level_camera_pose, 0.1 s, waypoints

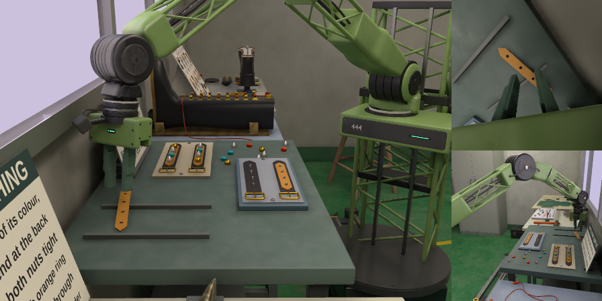R -204 332 808, -7 99 -13, -89 0 45, 30. Base. Camera 1181, 0 30 95, 100 0 0
R449583452493599487411500545030 B500500500

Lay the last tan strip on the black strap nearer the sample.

R451584451499600497400499500030
